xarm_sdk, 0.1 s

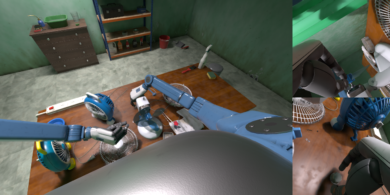R 750 -234 38, 0 0 -100, 18 98 0, 26, tips 21 33 177, 21 99 178, 9 62 106, -14 57 93, -30 56 85. L 496 -61 232, 38 -91 -19, 93 37 9, 0, tips 21 -55 176, 24 -74 178, 9 -62 97, -14 -58 86, -30 -57 78. Camera 130 -33 915, 58 -27 -77, -42 -91 0
right.set_servo_cartesian([750.2, -233.7, 38.4, 179.8, -0.2, 169.5])
right.set_gripper_position(162)
right.move_thumb(21.4, 33.2, 176.7)
right.move_index(21.3, 99.2, 178.2)
right.move_middle(9.0, 61.8, 105.7)
right.move_ring(-14.2, 56.8, 93.5)
right.move_little(-30.0, 55.5, 84.8)
left.set_servo_cartesian([495.9, -60.7, 231.6, 155.3, 77.9, 87.3])
left.set_gripper_position(0)
left.move_thumb(21.2, -55.5, 175.8)
left.move_index(24.2, -73.6, 178.1)
left.move_middle(8.8, -62.3, 96.8)
left.move_ring(-14.5, -58.2, 86.2)
left.move_little(-30.4, -57.1, 78.0)

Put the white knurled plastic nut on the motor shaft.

right.set_servo_cartesian([750.0, -233.7, 38.8, 179.9, -0.1, 169.5])
right.set_gripper_position(159)
right.move_thumb(21.5, 33.5, 176.7)
right.move_index(21.0, 99.2, 178.1)
right.move_middle(8.6, 61.9, 106.2)
right.move_ring(-14.3, 57.0, 93.9)
right.move_little(-29.5, 55.5, 85.1)
left.set_servo_cartesian([496.0, -60.7, 231.6, 155.3, 77.9, 87.4])
left.move_thumb(21.2, -58.1, 175.2)
left.move_index(24.2, -70.6, 177.4)
left.move_middle(8.8, -61.8, 97.0)
left.move_ring(-14.7, -58.5, 85.8)
left.move_little(-29.9, -56.5, 77.8)
